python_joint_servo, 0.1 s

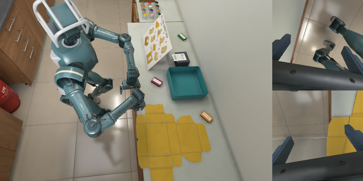R joints 87 62 -87 107 91 -95 -59, 422 -302 112, -9 -3 -100, 97 24 -9, 110. L joints 87 -13 -87 69 91 -92 6, 391 -161 116, -8 -2 -100, -97 -23 8, 110. Torso joints 350. Base. Camera 383 -732 1142, 5 49 -87, 100 0 6
right.servo_j([1.513, 1.082, -1.517, 1.862, 1.591, -1.665, -1.028])
right.gripper.move(0.110)
left.servo_j([1.524, -0.230, -1.520, 1.210, 1.585, -1.599, 0.105])
left.gripper.move(0.110)
torso.move(0.350)
base.move(0.000, 0.000, 0.000)

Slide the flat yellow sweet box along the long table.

right.servo_j([1.513, 1.081, -1.517, 1.861, 1.591, -1.665, -1.028])
left.servo_j([1.524, -0.230, -1.520, 1.209, 1.585, -1.599, 0.104])
base.move(0.029, -0.035, -0.041)
